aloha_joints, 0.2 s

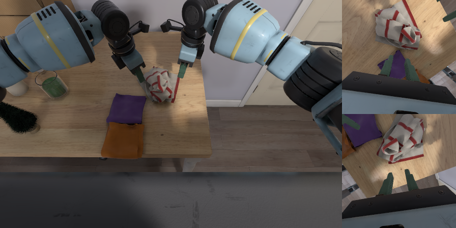R joints 99 10 -76 61 78 -85 -31, 611 -40 908, 3 16 -99, 98 -19 0, 32. L joints 101 26 -82 81 79 -81 -2, 588 114 909, 11 -15 -98, -82 -57 0, 32. Torso joints 440. Base. Head 0 58. Camera 164 0 1337, 53 0 -85, 0 -100 0
[1.756, 0.462, -1.424, 1.411, 1.375, -1.405, -0.028, 0.29, 1.732, 0.181, -1.322, 1.058, 1.355, -1.490, -0.539, 0.29, 0.440, 0.000, 0.000, 0.000, -0.001, 1.018]

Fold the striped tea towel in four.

[1.753, 0.453, -1.424, 1.383, 1.379, -1.402, -0.047, 0.29, 1.733, 0.163, -1.323, 1.017, 1.357, -1.486, -0.562, 0.29, 0.440, 0.011, 0.002, 0.000, -0.001, 1.018]
